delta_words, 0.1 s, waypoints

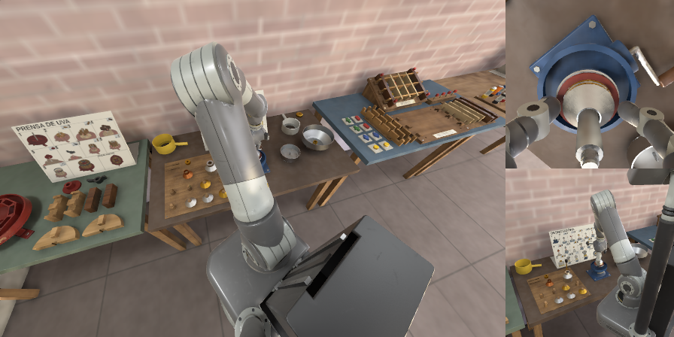R 12 675 610, 1 100 3, 38 -3 93, 61, tips 0 -43 176, 30 112 167, 0 41 178, -30 114 165. Base. Camera 793, 0 80 59, 100 0 0

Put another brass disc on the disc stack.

R up 5 tipaway 0 open 1t500499500i500512491m500501500r500510492 B499500500
